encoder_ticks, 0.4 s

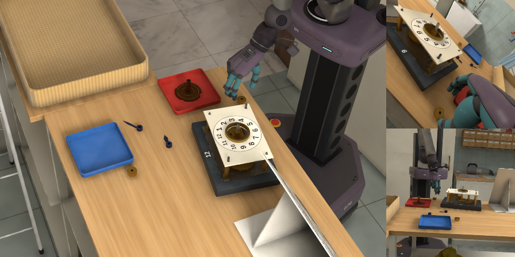R joints 34 27 33 142 -150 27 146, 402 -14 65, 0 0 -100, 99 -13 0, 59, tips 15 10 124, 24 84 126, 6 83 126, -10 40 66, -21 39 59. Torso joints 694. Camera 1488 802 1363, -50 -46 -74, -71 70 4
2440,2359,2419,3663,337,2350,3711,59,15,10,124,24,84,126,6,83,126,-10,40,66,-21,39,59,694

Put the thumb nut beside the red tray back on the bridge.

2536,2464,2469,3674,258,2431,3677,59,15,9,124,24,84,126,6,84,126,-10,40,65,-21,39,60,694
